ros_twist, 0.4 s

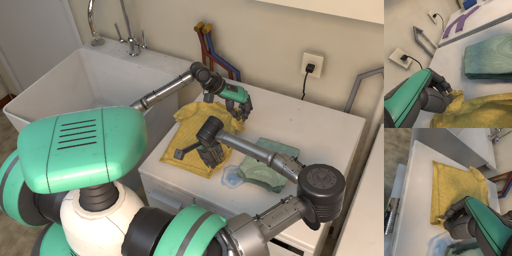R 443 -26 888, 1 -33 -95, 54 80 -27, 0, tips 15 48 121, 22 58 125, 3 56 124, -13 52 122, -27 54 109. L 636 -28 929, 0 -9 -100, -51 85 -7, 0, tips 15 -44 122, 20 -58 125, 3 -55 124, -13 -53 122, -28 -54 109. Base. Camera -197 -417 1831, 57 40 -71, 50 -86 -9

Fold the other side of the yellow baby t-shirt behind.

right_twist: {linear: {x: -0.004, y: 0.029, z: -0.001}, angular: {x: -0.28, y: 0.04, z: 0.05}}
right_gripper: {position: 0.000}
right_thumb: {thumb_x: 0.000, thumb_y: 0.000, thumb_z: 0.000}
right_index: {index_x: 0.000, index_y: 0.000, index_z: 0.000}
right_middle: {middle_x: 0.000, middle_y: 0.000, middle_z: 0.000}
right_ring: {ring_x: 0.000, ring_y: 0.000, ring_z: 0.000}
right_little: {little_x: 0.000, little_y: 0.000, little_z: 0.000}
left_twist: {linear: {x: -0.006, y: 0.064, z: -0.004}, angular: {x: -0.07, y: -0.01, z: -0.05}}
left_gripper: {position: 0.000}
left_thumb: {thumb_x: 0.000, thumb_y: 0.000, thumb_z: 0.000}
left_index: {index_x: 0.000, index_y: 0.000, index_z: 0.000}
left_middle: {middle_x: 0.000, middle_y: 0.000, middle_z: 0.000}
left_ring: {ring_x: 0.000, ring_y: 0.000, ring_z: 0.000}
left_little: {little_x: 0.000, little_y: 0.000, little_z: 0.000}
cmd_vel: {linear: {x: 0.000, y: 0.000}, angular: {z: 0.000}}
